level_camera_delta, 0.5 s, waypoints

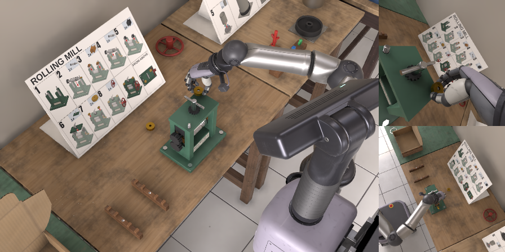R 30 1047 900, 1 100 -1, -94 1 35, 23, tips 14 22 104, 18 57 105, 4 57 105, -10 52 102. Base. Camera 1241, 0 81 59, 100 0 0

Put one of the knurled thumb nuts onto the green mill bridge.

R499501502501636501485t502516496i500491498m500495499r500501500 B500500500
